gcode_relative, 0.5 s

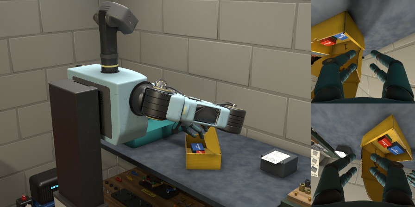R 439 -93 1046, 63 -21 -75, 7 97 -21, 31, tips 19 -24 131, 19 24 131, -19 24 131, -19 -24 131. L 638 145 1003, 34 -68 -65, 91 40 6, 32, tips 18 24 131, 19 -24 131, -19 -24 131, -19 24 131. Base. Camera -736 -1130 1669, 63 71 -30, 74 -67 -1

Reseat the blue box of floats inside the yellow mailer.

T1 G91 G1 X0.3 Y-0.6 Z-0.5 A0.1 B-0.1 C-0.2 S31.4
T2 G91 G1 X1.3 Y-0.6 Z0.3 A-0.1 B-0.1 C-0.3 S32.3
